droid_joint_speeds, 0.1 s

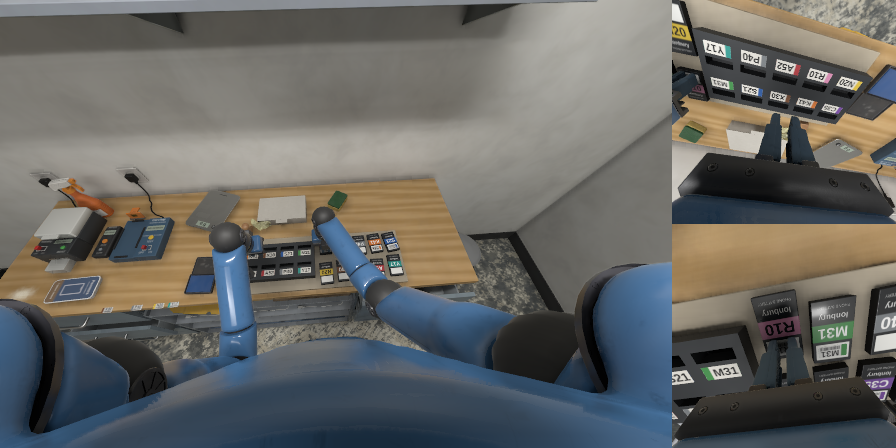R joints -28 23 67 0 -89 -155, 514 15 38, 0 0 -100, 4 -100 0, 13. L joints 5 -4 127 0 -105 0, 443 247 184, 30 2 -95, -8 100 0, 13. Torso joints 757. Base. Camera 98 -4 869, 54 -3 -84, -6 -100 0

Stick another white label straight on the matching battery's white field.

[0.00, -0.04, 0.24, 0.00, -0.19, 0.00, 0.86, 0.00, -0.02, 0.03, 0.00, 0.00, 0.00, 0.86, 0.001, 0.000, 0.000, 0.00]
